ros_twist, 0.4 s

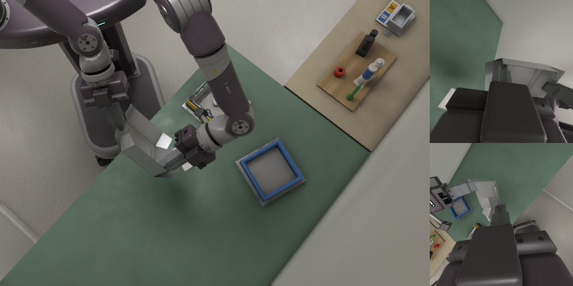R 454 57 328, 59 -1 -81, -18 -98 -12, 0. L 570 125 266, 12 -87 -48, -61 -45 66, 1. Base. Camera 818 149 1314, -24 10 -96, 32 95 2

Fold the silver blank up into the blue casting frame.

right_twist: {linear: {x: 0.006, y: -0.062, z: -0.035}, angular: {x: -0.74, y: -0.55, z: 0.79}}
right_gripper: {position: 0.000}
left_twist: {linear: {x: 0.006, y: 0.011, z: 0.000}, angular: {x: 0.04, y: -0.37, z: -0.21}}
left_gripper: {position: 0.022}
cmd_vel: {linear: {x: 0.000, y: 0.000}, angular: {z: 0.000}}
